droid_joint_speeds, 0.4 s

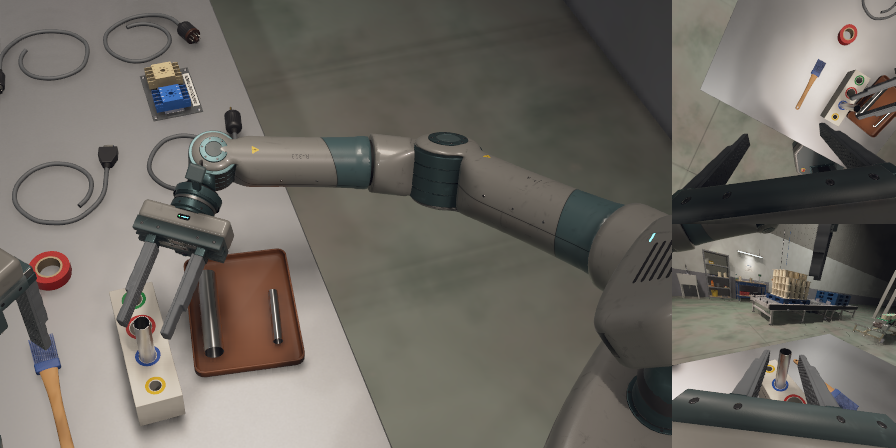R joints 67 20 -66 65 -44 69 -80, 671 68 122, -27 93 -26, 96 28 0, 52. L joints 117 38 -104 79 110 -97 39, 673 294 278, 0 0 -100, 0 -100 0, 128. Torso joints 664. Camera 81 579 1222, 33 -56 -76, -83 -55 4

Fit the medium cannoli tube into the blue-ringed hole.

[0.16, 0.15, 0.04, -0.07, 0.12, 0.24, 0.04, 0.59, 0.00, 0.00, 0.00, 0.01, 0.00, 0.01, 0.00, 0.00, 0.004]
